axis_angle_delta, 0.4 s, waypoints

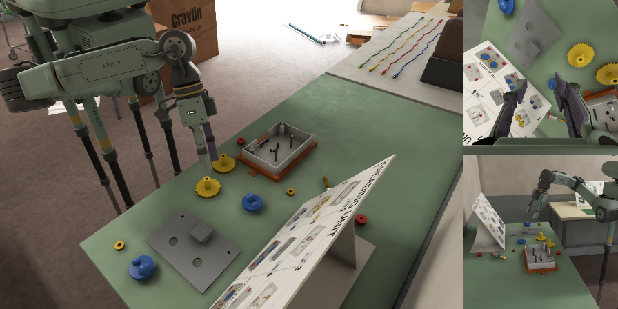R 675 -123 173, 37 -14 -92, -64 68 -36, 50. Base. Camera 1060 -445 622, -52 54 -66, 74 67 -3

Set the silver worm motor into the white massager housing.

position: 7.1 7.0 -2.4; rotation: 0.28 -0.10 -0.96 27.4
base: 0.0 0.0 0.0
